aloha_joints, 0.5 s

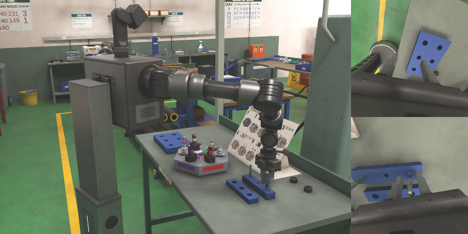R joints 86 59 -123 94 -54 -4 -43, 446 -477 63, -1 0 -100, -21 -98 0, 34. L joints 109 55 -121 110 -72 5 -142, 470 400 232, 0 0 -100, 96 -27 0, 58. Torso joints 897. Base. Camera -721 -1260 751, 62 74 -27, 76 -65 -2
[1.900, 0.951, -2.103, 1.926, -1.262, 0.088, -2.482, 0.52, 1.498, 1.023, -2.154, 1.641, -0.937, -0.077, -0.759, 0.31, 0.897, 0.000, 0.000, 0.000]

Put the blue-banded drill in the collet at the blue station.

[1.900, 0.951, -2.104, 1.926, -1.262, 0.088, -2.482, 0.52, 1.502, 1.025, -2.153, 1.644, -0.941, -0.076, -0.758, 0.00, 0.897, 0.000, 0.000, 0.000]
